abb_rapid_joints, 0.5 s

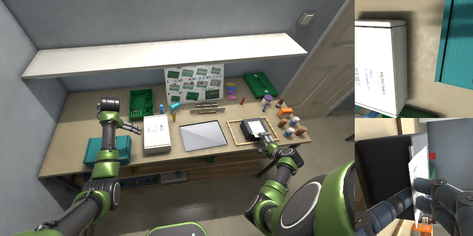R joints 53 11 70 31 -61 -63, 546 -571 878, 97 -1 -26, 26 0 97, 0, tips 0 -6 144, 12 7 146, -12 7 146. L joints -2 24 83 -20 -104 -98, 613 192 960, -1 -35 -94, 9 93 -35, 126, tips 0 75 145, 12 -74 147, -12 -74 147. Torso joints 716. Base. Head -8 52. Camera 109 -11 1714, 61 -8 -79, -14 -99 0
T_ROB_R: MoveAbsJ [52.6,10.6,70.3,31.2,-61.4,-62.6], vmax, fine, tool0;
T_ROB_R: g_MoveTo 0.0;
T_ROB_R: Set_thumb [0.0,-6.1,144.4];
T_ROB_R: Set_index [11.5,7.3,145.9];
T_ROB_R: Set_middle [-11.5,7.2,146.2];
T_ROB_L: MoveAbsJ [-1.8,24.3,82.6,-20.1,-103.8,-98.2], vmax, fine, tool0;
T_ROB_L: g_MoveTo 126.1;
T_ROB_L: Set_thumb [0.0,75.3,145.3];
T_ROB_L: Set_index [11.5,-74.0,146.6];
T_ROB_L: Set_middle [-11.5,-74.3,146.8];
Set_torso [715.6];
Set_base [0.0,0.0,0.0];
Set_head [-8.0,52.2];

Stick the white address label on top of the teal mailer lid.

T_ROB_R: MoveAbsJ [53.9,8.3,78.1,30.2,-66.9,-60.6], vmax, fine, tool0;
T_ROB_R: Set_thumb [0.0,7.9,137.5];
T_ROB_R: Set_index [11.5,-3.4,141.5];
T_ROB_R: Set_middle [-11.5,-4.6,140.9];
T_ROB_L: MoveAbsJ [-3.2,27.5,76.0,-21.0,-100.8,-97.6], vmax, fine, tool0;
T_ROB_L: Set_thumb [0.0,75.5,145.1];
T_ROB_L: Set_index [11.5,-74.2,146.1];
T_ROB_L: Set_middle [-11.5,-74.3,146.1];
Set_base [-0.1,0.1,0.0];
